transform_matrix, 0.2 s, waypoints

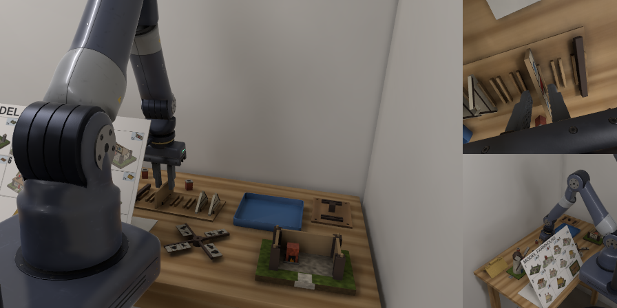R 509 77 876, 18 1 -98, -7 100 0, 26. Base. Camera -396 -392 1305, 90 29 -32, 32 -94 6
matrix: -0.982 -0.065 0.175 0.509 -0.065 0.998 0.008 0.077 -0.175 -0.003 -0.984 0.876; gripper: 0.026
base: 0.000 0.000 0.000

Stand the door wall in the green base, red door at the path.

matrix: -0.982 -0.065 0.176 0.510 -0.065 0.998 0.008 0.078 -0.176 -0.003 -0.984 0.862
